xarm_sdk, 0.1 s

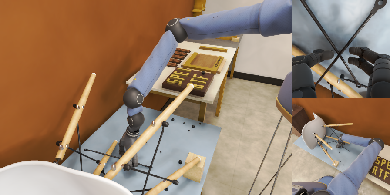R 745 -290 28, 23 2 -97, -35 93 -6, 37, tips 0 -31 158, 15 28 160, -15 29 160. Base. Camera 686 528 889, -5 -86 -51, -100 6 0
arm.set_servo_cartesian([744.8, -290.3, 27.5, -176.2, 12.9, -158.5])
arm.set_gripper_position(205)
arm.move_thumb(0.0, -30.6, 158.2)
arm.move_index(15.2, 28.3, 160.0)
arm.move_middle(-15.2, 28.9, 160.4)
base.move(0.0, 0.0, 0.0)

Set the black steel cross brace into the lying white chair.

arm.set_servo_cartesian([744.5, -290.9, 26.7, -176.3, 12.9, -159.0])
arm.set_gripper_position(147)
arm.move_thumb(0.0, -24.6, 158.2)
arm.move_index(15.2, 23.3, 160.0)
arm.move_middle(-15.2, 23.9, 160.4)
